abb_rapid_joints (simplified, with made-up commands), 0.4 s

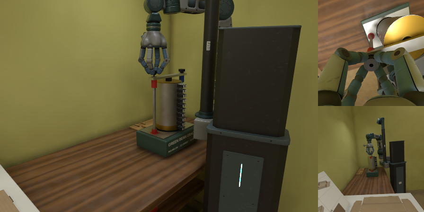R joints -57 -73 2 93 -1 84 -149, -66 397 376, 0 0 -100, 16 -99 0, 24, tips 0 -21 157, 22 0 157, 0 23 157, -21 0 157. Torso joints 577. Base. Camera -922 -41 478, 87 42 -26, 43 -90 0
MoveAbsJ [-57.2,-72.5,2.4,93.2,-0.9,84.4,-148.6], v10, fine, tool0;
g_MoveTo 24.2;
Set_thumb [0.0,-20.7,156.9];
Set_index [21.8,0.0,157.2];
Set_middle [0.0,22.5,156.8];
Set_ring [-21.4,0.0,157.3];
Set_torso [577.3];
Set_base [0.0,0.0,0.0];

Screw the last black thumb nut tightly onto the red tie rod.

MoveAbsJ [-58.7,-71.0,1.5,95.1,-0.8,83.3,-115.8], v20, fine, tool0;
g_MoveTo 9.2;
Set_thumb [0.0,-6.6,149.9];
Set_index [-2.2,0.0,144.3];
Set_middle [0.0,-0.1,144.2];
Set_ring [2.6,0.0,144.4];
